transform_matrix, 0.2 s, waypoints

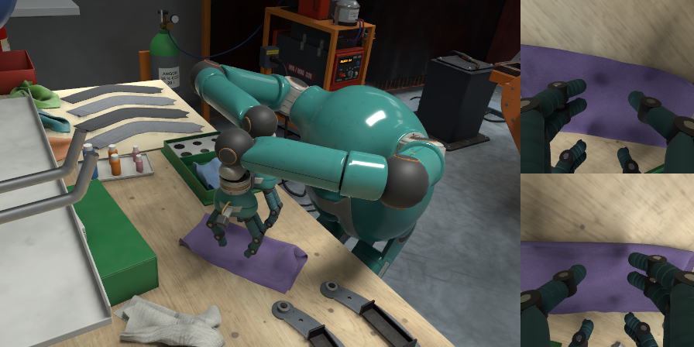R 460 79 57, 4 7 -100, -52 85 4, 44, tips 0 -31 146, 12 30 147, -12 30 147. L 543 128 56, -7 0 -100, 53 -85 -4, 44, tips 0 31 146, 12 -30 147, -12 -30 147. Base. Camera 978 697 654, -56 -66 -51, -79 61 7
right matrix: -0.851 -0.524 0.036 0.460 -0.521 0.851 0.066 0.079 -0.065 0.038 -0.997 0.057; gripper: 0.044; thumb: 0.000 -0.031 0.146; index: 0.012 0.030 0.147; middle: -0.012 0.030 0.147
left matrix: 0.844 0.532 -0.074 0.543 0.533 -0.846 0.003 0.128 -0.061 -0.041 -0.997 0.056; gripper: 0.044; thumb: 0.000 0.031 0.146; index: 0.012 -0.030 0.147; middle: -0.012 -0.030 0.147
base: 0.000 0.000 0.000

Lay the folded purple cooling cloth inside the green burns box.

right matrix: -0.893 -0.447 0.041 0.459 -0.444 0.893 0.068 0.082 -0.067 0.042 -0.997 0.041; middle: -0.012 0.029 0.147
left matrix: 0.887 0.455 -0.078 0.542 0.457 -0.889 0.008 0.124 -0.066 -0.043 -0.997 0.040; gripper: 0.045
